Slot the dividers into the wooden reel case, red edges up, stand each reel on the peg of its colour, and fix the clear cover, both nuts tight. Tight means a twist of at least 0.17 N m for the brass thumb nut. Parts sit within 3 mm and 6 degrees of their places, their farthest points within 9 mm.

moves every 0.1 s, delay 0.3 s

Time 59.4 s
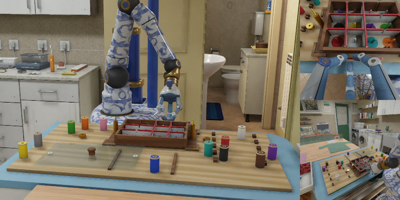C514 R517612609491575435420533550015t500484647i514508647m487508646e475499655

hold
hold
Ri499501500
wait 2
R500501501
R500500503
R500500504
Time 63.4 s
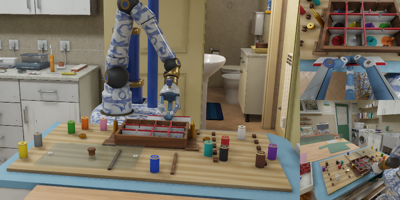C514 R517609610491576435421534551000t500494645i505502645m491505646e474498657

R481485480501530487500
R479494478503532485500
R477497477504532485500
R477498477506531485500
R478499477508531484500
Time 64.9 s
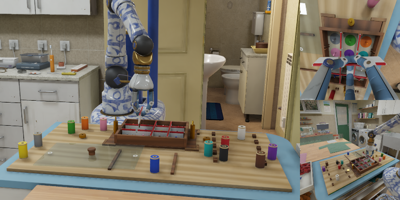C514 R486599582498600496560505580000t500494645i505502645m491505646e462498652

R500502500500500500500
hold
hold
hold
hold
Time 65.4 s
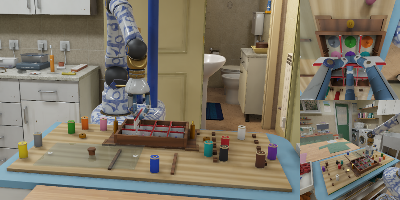C514 R485601581501600499563501577000t500494645i505502645m491505646e462498649

R499502501501500499500
R499505501
R498508501501501499500
R498508501501501499500
R499508501
R500508501501500499500
R500509501
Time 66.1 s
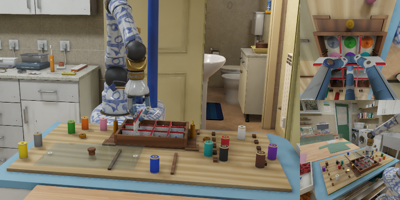C514 R484603582502600500564499577000t500494645i505502645m491505646e462499648

R500509500
R500510500
R500512500
R500514500
R500514501
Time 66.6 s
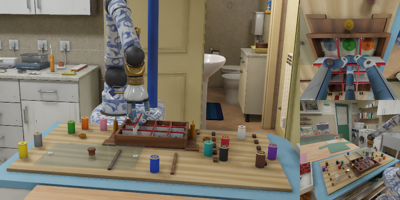C514 R484608582503600501564497577000t500494645i505502645m491505646e461500645

R500514500
R500513500
R500510501
R500510501
hold
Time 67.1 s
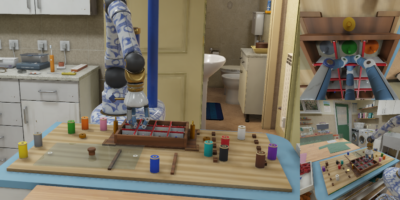C514 R484613582503600501564497577000t500494645i505502645m491505646e461501642

hold
R499507501t500522485i473485475m529482476
R499504502t500508496i490494493m511493494
R500502502t500499500i501500500m500500501
R500501501t500499500i501501500m499500500
R500501501t500499499i502501499m499501499
R500500501t500499499i502502500m499501499
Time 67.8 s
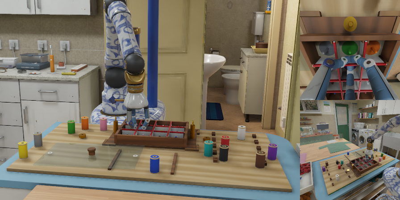C514 R484614582503600501564497577000t500494645i505502645m491506646e461501641

Rt500495499i507505500m496502499
R500499501t500492500i511508501m493503500
Rt500490502i513510502m491504501
Rt500489503i514511504m491504502
Rt500489503i515513505m492503502
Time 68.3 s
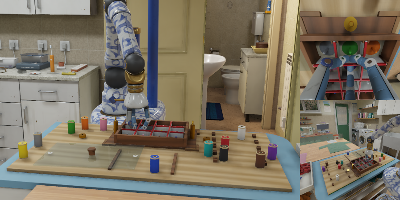C514 R484614582503600501564497577004t500490645i507502644m489508646e461501641

R500501501t500488504i516514506m492503502
R500495501t500488504i517515506
R499487501t500487504i518516506m493504502
R498473501t500490503i515515505
R496462501499502500500t500487502i516514503m498502500
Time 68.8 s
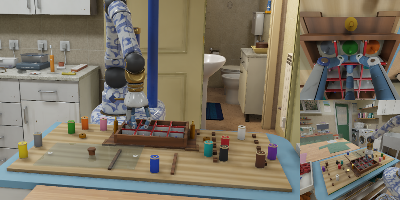C514 R484613582503600501564498577013t500486644i510503642m483509645e461501642

R491463505500505500500t500491500i508506500m496503500
R484473508500509500500t500497499i499497499m498502500
R475486513501513501500t500502498i495493498
R468495517501517501500t500504499i494494499
R464499519501519501500
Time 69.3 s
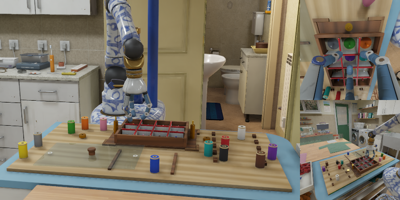C514 R481598583503600500567498574050t500467648i531522648m475514647e461497654

R463500520500520501500
R463502520500520502500
R464504519501519502500
R468507516501517501500
R474510514501514501500
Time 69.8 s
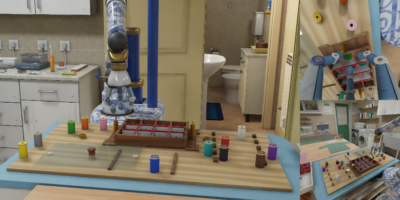C514 R466595592502600500586498552042t500471647i525515647m475515647e461496664

R483512510500509501500
R490512506500505501500
R495509502
R498506501500501501500
R500502500
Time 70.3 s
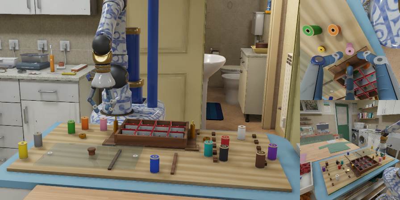C514 R451600600501600500596499526042t500471647i525515647m475515647e461496669

hold
hold
hold
hold
R500505500
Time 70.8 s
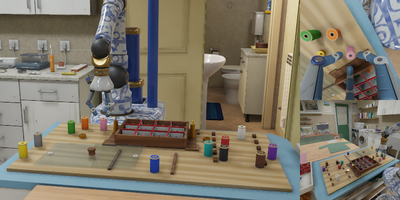C514 R450602601500600500597500524042t500471647i525515647m475515647e460496668

R501511500
R501515501
R501515501t500503500i497498500m503498500
R500510501t500509500i492495500m508495500
R500505500t500508500i494496500m506496500
R500502500t500506498i493496497m507496497
Rt500502500i498498500m502499500
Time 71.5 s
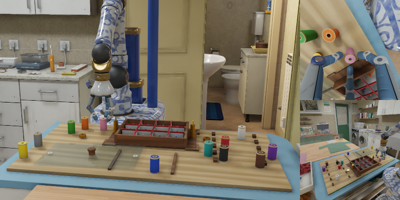C514 R450608601500600500597500524041t500472647i525515647m475515647e459496665

Ri498499499m502499499
Rt500507498i491495497m509495497
Rt500514494i483491491m517491491
Rt500516492i480489489m520489489
R500499500
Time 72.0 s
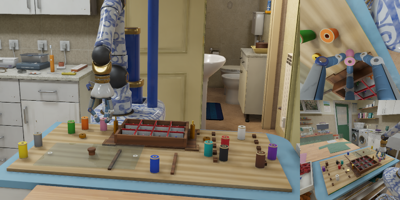C514 R450609601500600500597500524026t500479647i518510647m481511647e459496664

R500493500
R501484499i482489489
R503470497m518489489
R506459494501500500500
R513457488
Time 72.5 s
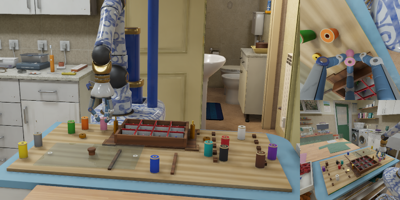C514 R451608601500600500597500524022t500482646i516510646m483510646e459496665

R521462481
R531475472
R538489466
R542498463
R544501462
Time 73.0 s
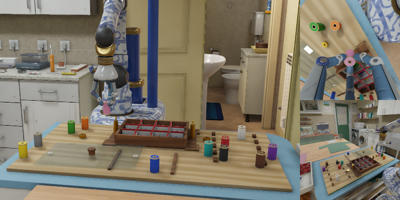C514 R457588595500600500597500524021t500481646i516510646m484510646e461496668

R544505462499500499500
R542510463
R537518468
R531524474
R520525484
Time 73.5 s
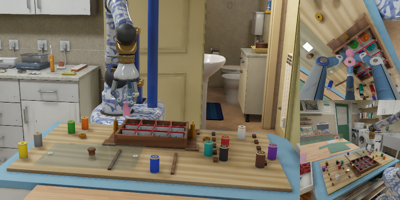C514 R479588575499600501597500524021t500481646i516510646m484510646e461499647

R510521492
R502513497
R500507499
Rm517488490
hold
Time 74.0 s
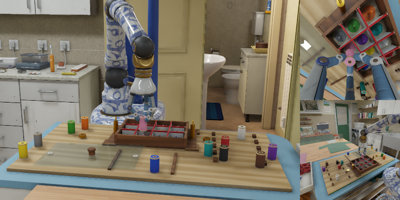C514 R490598566500600501597500524021t500481646i516510646m484510646e463504634

hold
hold
hold
R500502502499500501500
R500504504
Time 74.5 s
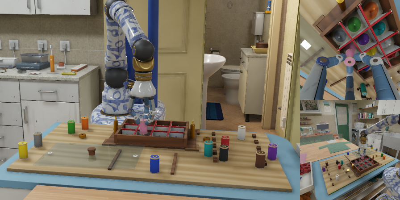C514 R490600565500600500597500524021t500481646i516509646m483509646e463504634

R500507504499500501500
R500509501
R500513500
R500515500
R500511500
R500506500
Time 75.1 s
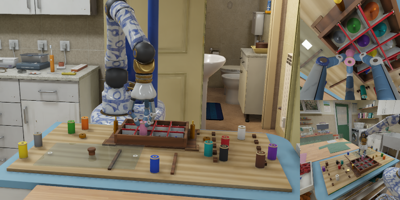C514 R490602567499600499597502524021t500481646i516509646m483509646e463504634

hold
hold
hold
Rt500508497i491494496m509494496
R500501500t500499500i499500500m501500500
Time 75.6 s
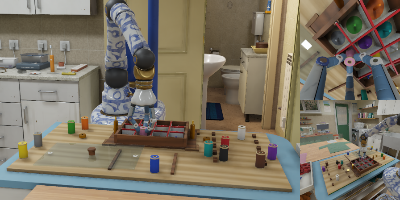C514 R490607566499600499597502524021t500481646i516509645m483509646e464505632

Ri501500500m499500500
Rt500499500i501501500m499501500
Rt500499500i502501500m498501500
R499499500t500498500i502501500
R499494501t500496499i503502499m497502499
R498487502t500498500i501501500m499501500
R492478505500501500500t500494500i505503500m496503500
R483473510500503500500m496502501
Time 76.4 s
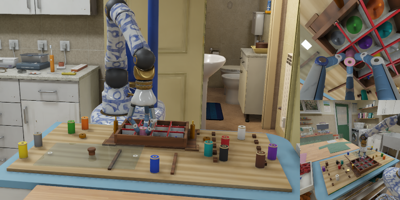C514 R490607566499600499597502524028t500478646i519511646m480511646e464505633

R471476518500505500500
R462483524501506500500m498501500
R457492527501506500500i502501501m499501500
R455497528501507500500
R454500529501507500500
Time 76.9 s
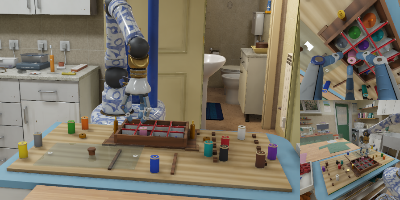C514 R481596572499600498598501519040t500472646i524514646m476513647e461499646

R454500529501507500500
R455501528501507500500
R455501528501507500500
R455503528501507501500
R456505528501506501500
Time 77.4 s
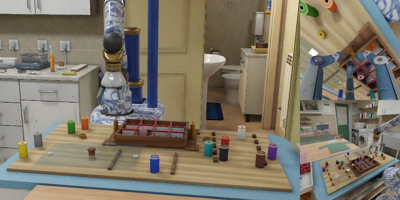C514 R460595586500600499600500508041t500471646i525515647m475514646e459497659

R461508524501506501500
R468510520501505501500
R479511513500503501500
R488510508
R495507503
